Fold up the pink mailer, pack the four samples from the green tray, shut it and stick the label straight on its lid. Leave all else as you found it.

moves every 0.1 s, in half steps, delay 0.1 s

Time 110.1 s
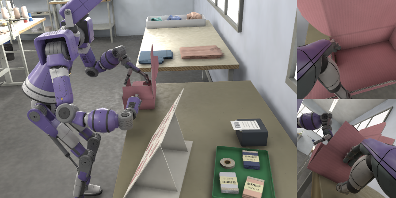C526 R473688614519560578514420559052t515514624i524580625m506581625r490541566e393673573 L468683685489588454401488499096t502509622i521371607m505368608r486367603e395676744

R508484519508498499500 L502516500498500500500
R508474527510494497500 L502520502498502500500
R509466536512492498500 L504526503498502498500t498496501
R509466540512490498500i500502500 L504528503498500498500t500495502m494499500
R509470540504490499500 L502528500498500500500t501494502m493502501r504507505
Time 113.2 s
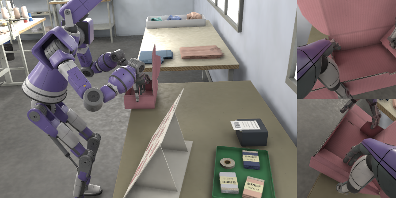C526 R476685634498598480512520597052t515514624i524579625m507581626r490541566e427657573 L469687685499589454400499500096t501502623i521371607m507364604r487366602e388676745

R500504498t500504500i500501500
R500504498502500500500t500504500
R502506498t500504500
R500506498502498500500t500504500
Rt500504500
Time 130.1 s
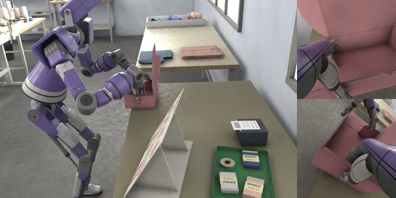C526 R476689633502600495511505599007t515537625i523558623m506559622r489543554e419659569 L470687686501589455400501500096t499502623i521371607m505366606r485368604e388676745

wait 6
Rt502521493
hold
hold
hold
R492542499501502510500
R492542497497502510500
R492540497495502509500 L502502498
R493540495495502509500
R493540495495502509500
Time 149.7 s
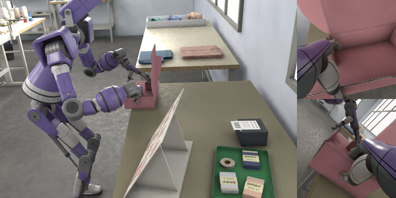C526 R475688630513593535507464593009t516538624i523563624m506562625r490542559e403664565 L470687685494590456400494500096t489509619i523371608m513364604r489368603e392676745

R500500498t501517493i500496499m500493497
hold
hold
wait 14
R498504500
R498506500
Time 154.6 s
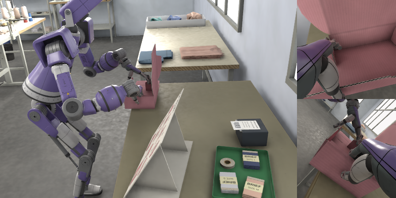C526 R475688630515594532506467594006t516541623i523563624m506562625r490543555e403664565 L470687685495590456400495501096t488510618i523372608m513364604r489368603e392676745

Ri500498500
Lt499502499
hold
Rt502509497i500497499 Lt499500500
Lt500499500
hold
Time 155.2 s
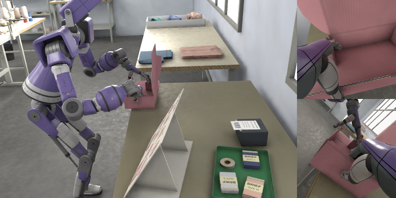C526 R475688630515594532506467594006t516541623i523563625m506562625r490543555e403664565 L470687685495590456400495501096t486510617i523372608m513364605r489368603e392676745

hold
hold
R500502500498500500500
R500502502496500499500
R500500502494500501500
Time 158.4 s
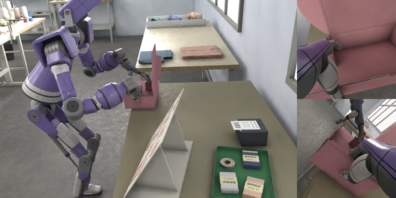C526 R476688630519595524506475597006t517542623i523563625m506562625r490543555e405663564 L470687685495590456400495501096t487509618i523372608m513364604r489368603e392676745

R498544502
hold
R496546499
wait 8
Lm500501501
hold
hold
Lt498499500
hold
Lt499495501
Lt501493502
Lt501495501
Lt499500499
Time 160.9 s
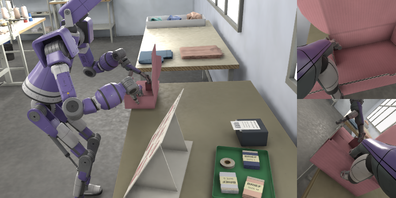C526 R476688630519595524505474596006t517542623i523563625m506562625r490543555e404663564 L470687686495590456400495501096t484506618i522372608m513364604r489368603e392676745

L506504499
hold
Lm499502501
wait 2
R496548501t500511496i499495499m499492497 Lm500501501
hold
Rm500491497
R497550504t500512496
R497550506
R497552506
hold
R504502501500500500500
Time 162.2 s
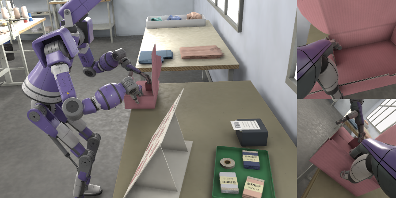C526 R476688630520595525505474596005t517542624i523562625m507562625r491543555e404663564 L470687685496590456400495501096t484507617i522372608m513364605r489369603e392676744

Lr502500500
hold
Lm499502501
R500504500
L500502500500500500500
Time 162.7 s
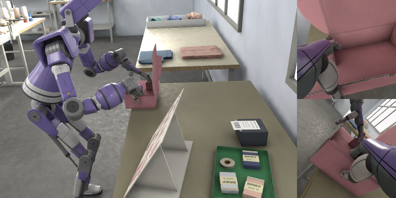C526 R477688630520595525505474596005t517542624i523563625m507562626r490543556e404663564 L471687686496590456400495501096t484507617i523372608m513364604r489368603e392676745

Rt500509496i500497499m499493497 Lm500501501r501500500
Rt500506497i500498499m499494497
Rt500504498i500499500m499495498 L500500500
Rt500503499m500496499 L502498500
Rt499503499i500499500r500499501 L504498499
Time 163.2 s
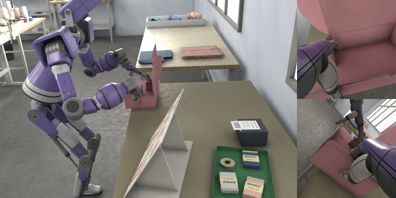C526 R477688630520595525505474596006t516542623i523563625m506562625r490543556e404663564 L471687686496590456400496501096t484507617i522372608m513364604r489368603e392676745

Rt499502500i500500499m500496499r500499502 L504498499
Rm499497499r500499503 L502498498
L502498500
Rt500502499r500499503 L502498500r501501500
Rt500501499
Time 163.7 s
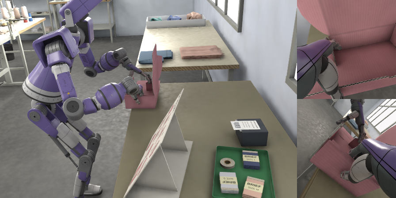C526 R477688630520595525505474596007t516541624i523564624m506563626r490542558e404663564 L471686685495590456400495501096t484507617i522372608m512364605r489368603e393676744

hold
Ri500500501r500500501
Rr500500501
hold
Rr500500501
Rt499501500
Rr500500501
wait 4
L498500500
L498498500
hold
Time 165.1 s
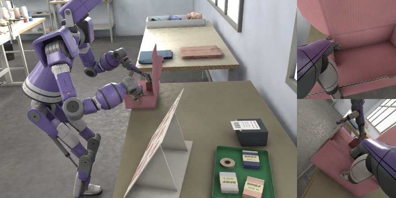C526 R477688630520595525505474596008t516541624i523564625m506563626r490541561e404663564 L471686685496590456400495501096t484507617i522372608m512364605r490369603e393676744

L500500500
hold
R500500500
hold
hold
hold
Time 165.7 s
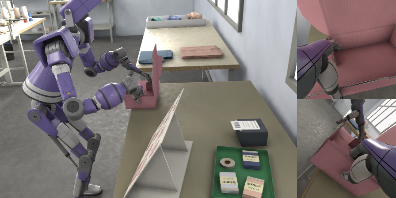C526 R476688630520595525505474596008t516540624i523564625m506563626r490541561e404663564 L471686685496590456400495501096t484507617i522372608m512364605r490369603e393676744

Lm500501501
Rt500501500m500499500 Lt499500500
R500504498t500499500m500501500
Ri500501500
R500502500t500498500i500502500m500501500
R502500502t500499500i500501500
hold
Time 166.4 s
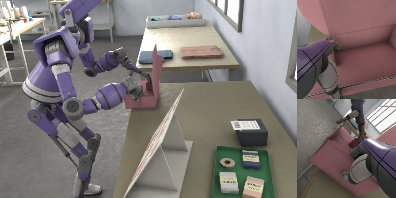C526 R477688630520595525505474596011t516539624i524566626m506565626r490541561e404663564 L471686685496590456400495501096t484507617i522372608m511364605r490369603e393676744

R500500502
Rm500498499
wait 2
Ri500499499
Rt500502499m500497499 Lt499500500
hold
Ri500498500
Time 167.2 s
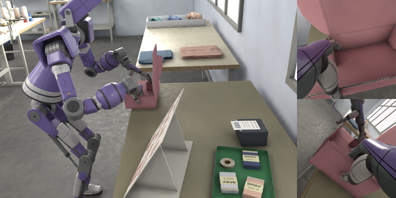C526 R477688630520595525505474596013t516538624i524567625m506565626r490541561e404663564 L471686685496590456400495501096t483507617i522372608m511364605r490369603e393676744

hold
Ri500499500m500496498r500499505
Rt500506498i500498499m500495498r500500502
Rr500501498
Rr500500497
Rt500506498r500500497
Rt500507498r500500497 Lt500501500
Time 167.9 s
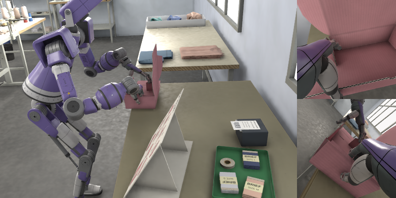C526 R477688630520595524505474596011t516538624i524565625m506564625r490541561e404663564 L471686685496590456400495501096t483508617i522372608m511364605r490369603e393676744

Ri499498500 L500498500
Rr500501497 L500492500
L500492500
Rt500505499i500499500r500501498 L500496500t500499500m501501500
Rt500504499
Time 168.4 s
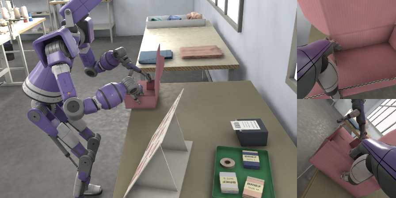C526 R477688630520595524505474596010t516539624i523565625m506564625r490542557e404663564 L471685685496590456400495501096t483509616i522372608m511364605r490369603e394676745

Rt500503499i501500500m500497499 L500496500
Rt500501499i500501500m500498499r500499502 L500480500
Rm500499500r500499503 L502464498
Rt500501500i500501500r500499504 L504460488
Rt500503499i500499500m500497499 L507464477
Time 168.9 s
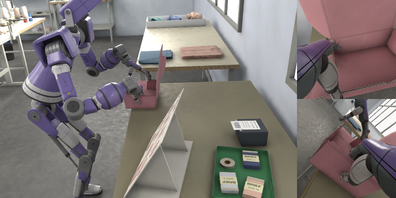C526 R477688630520595524505474596013t516538624i523566625m506564626r490542559e405663564 L471679685496590456400496501096t483508616i522372608m511364605r490369603e396676745

Rt500507498i500498499m500495498r500500501 L511476463
Rr500501498 L515484452
Rt500506499m500496499 L516492442
Rt501506498i500499500r500501498 L518498440
Rr500500498 L517502446
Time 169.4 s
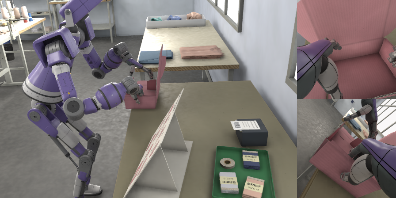C526 R477688630520595524505474596011t516539624i524565624m506564625r490542559e404663564 L475675673495590456400495501096t483508616i522372608m511364605r490369603e408677736

Rt500504498 L519504452
Rt500503499 L517506466
Rm500497499r500500501 L513508476
L512508487
Rt500503499i499500500 L511506493
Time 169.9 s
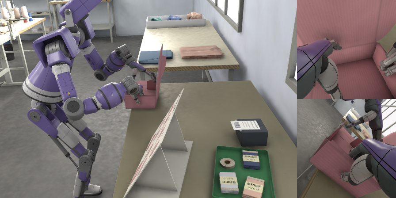C526 R477688630520595524505474596011t516539624i524565625m506563626r490542558e405663564 L479676663495590456400495501096t483508616i522372608m511364605r490369603e414678727

Rr500499501 L510502497
L508500499
L506500501
Ri501500500
L502500500
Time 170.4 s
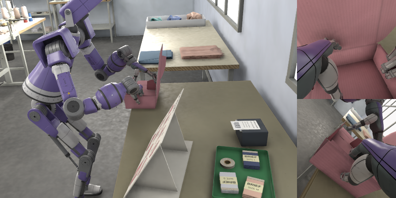C526 R477688630520595525505474596011t516539624i523565625m506564626r490542559e404663564 L481677663495590456400495501096t483508616i522372608m511364605r490369603e415678726

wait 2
Rt500504499i500499500
Rt501508497i499497499m500495498
Rt501512496i499495499m499493497r500501499
R500500498r500501498
hold
R500500498r500501498
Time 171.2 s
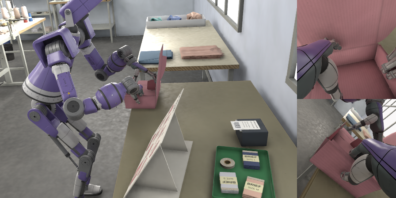C526 R477688630520595524505474596006t516541623i523563624m506561625r490543558e404663564 L481677663496590456400495501096t483508616i522372608m511364605r490369603e415678726

Ri500497499
Rt500510496
R498500498r500500499
hold
hold
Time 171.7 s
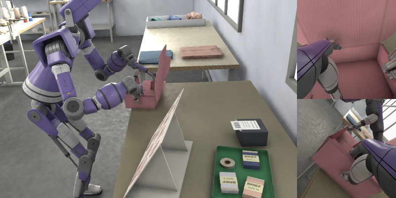C526 R476688630520595524505474596006t516541623i523563624m506561625r490544557e404663564 L481677663496590456400495501096t483508616i522372608m511364605r490369603e415678726

R500504500
R500506500
R500510500
R500514500
R500518500
R500522500t499510497m500496499
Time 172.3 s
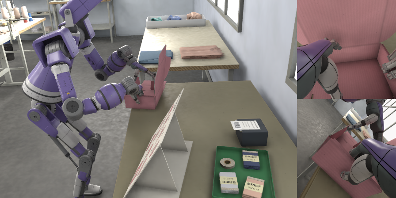C526 R476689630521595525505474596006t516541623i523563624m506561624r490544557e404663564 L481677663496590456400495501096t483508616i522372608m511364605r490369603e415678726

R500524500
R500526500t500510496m500495498
R500528500
hold
R500528500
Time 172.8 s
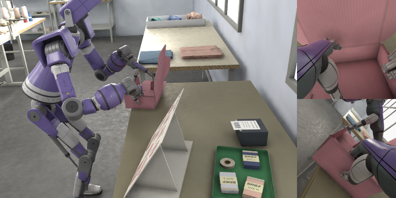C526 R477689630522594525505473596005t516542623i523563624m506561625r490544557e403663564 L481677663496590456400495501096t483508616i522372608m511364605r490369603e415678726

hold
hold
hold
hold
R500524500t500509497 L504496501t508505501i499503503m498506505r499504505
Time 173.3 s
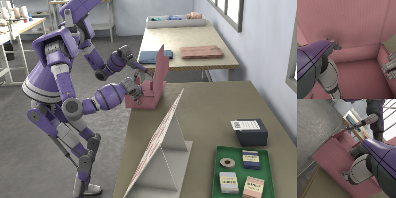C526 R477689630522594525505473596005t516542622i523563624m506561625r490544557e403664564 L481677663496590456400495501096t483508616i522372608m511364605r490369603e415678726

R500520500t500504499i500499500m500498499 L503488504t528518499i499506505m495511508r497506507
R500514500t500499500i500501500m500501500r500500501 L504482515500504500500t529525493i499500500m494507505r498501502
R500508500t500499500r500500501 L505480525500508500500t520522489i500496496m495501499r499497497
R500500502499502506500t500498500i500502500m500502500r500501500 L505482535498516498500t508513490m497497497
R500494502497504508500t500498500i500502500m500502500r500500499 L504488543496522497500t504506495
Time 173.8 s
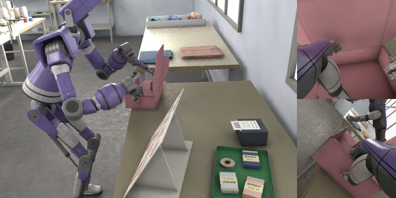C526 R476689630520595525505474596008t516540623i523565625m506562625r490544557e404663564 L482673667494590456400496505096t512533610i521372608m505371609r488370606e417676728

R497486504496508514500t500496500i500504500m500504500 L502494549497528496500t502502498
R497480506494512517500t499485501i500510500m500509500r500498503 L501498555497532496500
R497472508489514519500t499479501i500516500m500514500r500497506 L500502557497534496500
R497464510485516520500t499479501i500515500m500513500r500499505 L502504557497534496500
R496456512481514518500i500508500r500499505 L500502557495534495500
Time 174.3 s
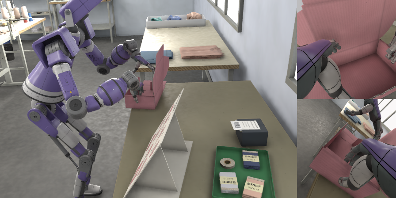C526 R475684631509598517518482597038t515524624i524578625m506574625r490542561e408661564 L482672680485589457406500533096t515536606i521370607m504370608r488369604e415672743

R500454516480514515500i500501500r500498504 L498502558495534495500
R503462523483516510500t500497500i500497500 L494504562497534496500
R506472529485522506500 L491506569497534496500
R507486537492528503500 L484508577497534496500
R507496541498532502500 L479510582497534496500
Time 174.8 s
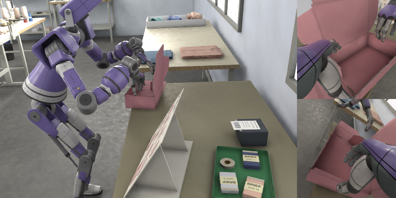C526 R476674636500600500535500594051t515514624i523580625m506580625r490540566e419657567 L480672697476588459420506560096t515536606i521370607m504370608r488369604e412666754

R507500541500532500500 L475512577496530497500
R507502535500528500500 L479510566498526498500e489488519
R505502525500520500500 L486506547498518498500
R502502514500514500500 L492504531498512500500
R501502506 L496502516500506500500
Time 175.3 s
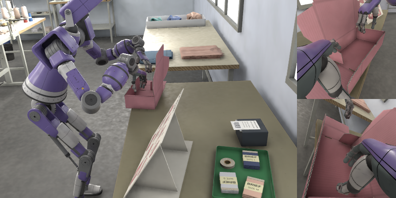C526 R477674645500600500557500582051t515514624i523580625m506580625r490540566e423660574 L475675715470588462437511577096t515536606i521370607m504370608r488369604e408662761

hold
hold
R500500500
Ri500501500
Rt500494501i500508500m500504500r500500502
Rt499478499i500525496m500517498r499500513
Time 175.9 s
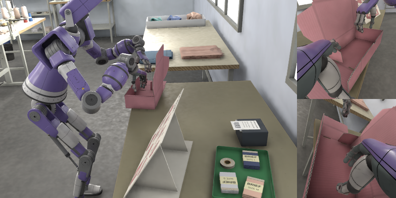C526 R477674645500600500558500581052t515513624i524581625m506580625r490540566e423661575 L474675716469588463438511578096t515536606i521370607m504370608r488369604e408661762

Rt499463493i498538489m499531494r497525542
Rt500461486i498538485m498539488r496562547
Rt501471484i498523488m498534485r498588522
Rt500484487i499513491r500569498
Rt500494493
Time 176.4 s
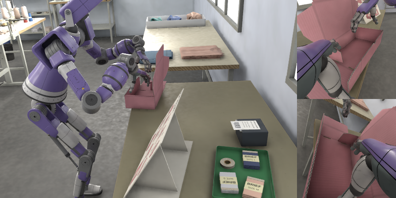C526 R477674645500600500558500581096t515468611i522625610m504625612r486610614e423661575 L474675716469588463438511578096t515536606i521370607m504370608r488369604e408661762

Rt500498497m500503498r501510494
Rm500501499r500503498
R501504506500504500500
R504510515500508500500
R507518525500514500500
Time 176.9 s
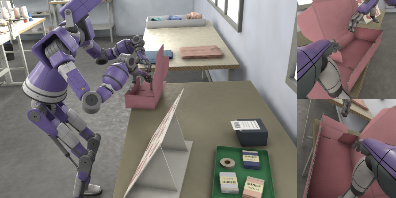C526 R478675646500600500560500580096t515464606i521630607m504630608r487631605e423661575 L474675716469588463438511578096t515536606i521370607m504370608r488369604e408661762

R510526532500520498500
R509538536500522498500
R508548533500520500500
R507560525500514500500
R504564517500510500500
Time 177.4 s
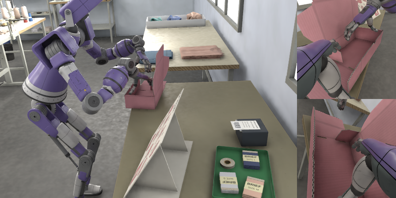C526 R480684654500600500572500569096t515464606i521630607m504630608r487631604e422666583 L474675716469588463438511578096t515536606i521370607m504370608r488369604e408661762

R501564506
R500560502
R500550500500500498500
R500542500
R500528500
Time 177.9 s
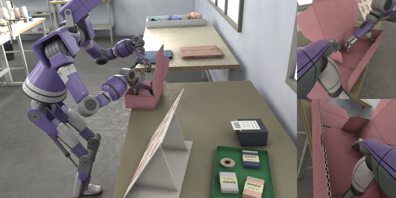C526 R480700656500600500575500567096t515464606i521630607m504630608r487631604e416671585 L474675716469588463438511578096t515536606i521370607m504370608r488369604e408661762

R500522500
R498520498
R498522498m500499502
R498522498
Rm500498503
Rt501501502
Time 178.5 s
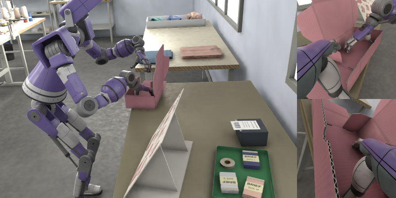C526 R481702656502600501575498566096t515463605i521630607m504632606r487631604e415672585 L474675716469588463438511578096t515536606i521370607m504370608r488369604e408661762

Rm500497504
Rt501502502m500496504 L500500500t500497503i500503503m500503503r500503503
R496522497497498504500t501502502m500496504 L490502503500498500500t500492507i500508507m500508507r500509507
R492522497497494504500m500495504 L475504505498494500500t500488510i500511510m500512510r500512510
R488522496497490504500t500502503m500495505 L455504508494488499500t500490508i500512509m500512509r500512509
R482522496499488504500 L434506511492482499500t500492505i500512508m500512508r500512508
R476522495499484504500m503494505 L414508513490478499500t500495503i500513508m500513508r500512508
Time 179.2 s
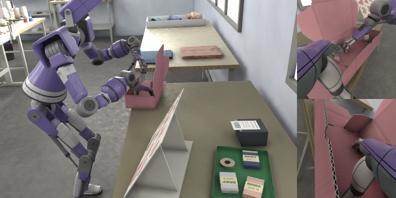C526 R480702656502600501572498569096t517463606i521630607m501633607r487631604e415671584 L467675717472587459433513573096t515525616i521383617m504382619r488382615e400662763

R474522495497480504500t498502503m504493505 L403510513488474500500t500496502i500511507m500512506r500512506e362520473
R476522495497480504500m505493505 L410508512488476500500t500496502i500513505m500512503r500512503e374518459
R478524495499482504500t498502502m505492505 L422508512490480501500t500495503i500513503m500512501r500513501
R482524496499486504500m506491505 L444508509494486501500t500492504i500509501m500512500r499512500
Rt498503502 L467506506496492501500t500491504i500510500m500512500r499512500
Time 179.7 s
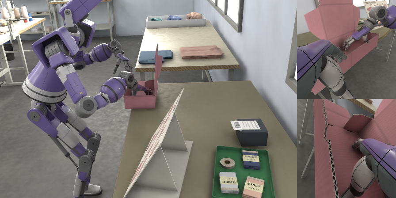C526 R476701656501600501562499579096t516463606i521630607m502633607r487631604e414670581 L444677720484583446419520556096t515517621i521402626m504401626r488402622e367666756

Rm506491505 L486502502t500488503i500508499m500504499r500505500
Rm506490505 L496500499500500500500t500489502i500503500m500505500r500504500
R496522497497498504500m506490506 Lt500491501i500502500
Rt497503503m505489506 Lt500489500i500501500
R496522497497498504500m505489506 Lt500493501i500506500
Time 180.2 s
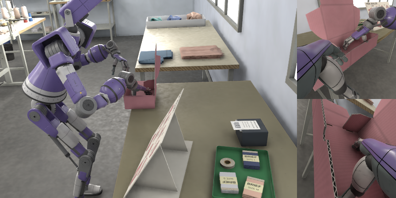C526 R476701656502600501562498579096t516463606i521630607m504632607r487631604e414670580 L441678720485582445418521554075t515501625i521410626m504412625r487411622e361666753

Lt500500499i500501500
Rm504489506 Lt500498500
Rt497504503m503488506 Lt500491500i500504500m500503500
Lt500499500i500499500m500499500
Lt500496500i500502500m500501500
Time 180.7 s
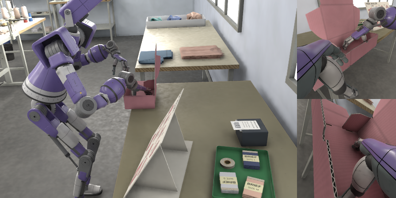C526 R476701656502600501562498578096t516463605i521630607m505632607r487631604e414670580 L441678720485582445418521554063t515492625i521415626m504413625r487411622e361666753

Rt496504504m503488507 L504500501t500503500i500497500m500498500
hold
Rm503487507 Lm500499500
Rt496505504
hold
Rm502486507
L504508499498500500500
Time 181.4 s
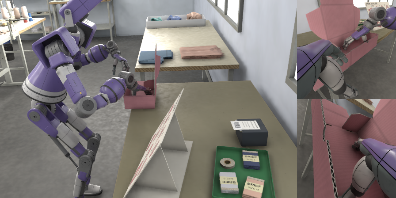C526 R476701656502600501562498578096t515463605i521630607m505632607r487631604e414670580 L441677720485582445418521554067t515494625i521412626m504412625r487411622e361666753

L509518495496498499500
L517532492494494499500
Rm502485508 L526546489492490499500
Rt496505504 L536552487492488499500
L547552484490486503500
